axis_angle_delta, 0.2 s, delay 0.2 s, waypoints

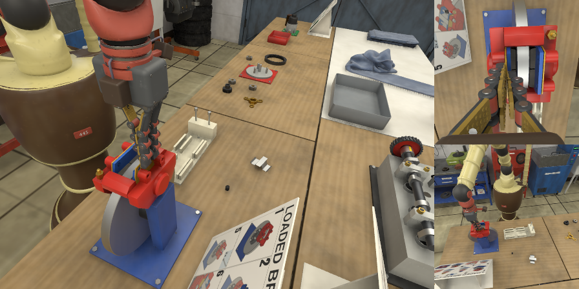R 701 -14 293, 0 1 -100, -92 -39 -1, 1. Base. Camera 1014 -165 605, -51 56 -65, 70 71 7

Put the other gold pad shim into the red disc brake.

position: 0.0 0.0 0.1; rotation: -0.94 -0.28 0.18 0.1; gripper: 0.9
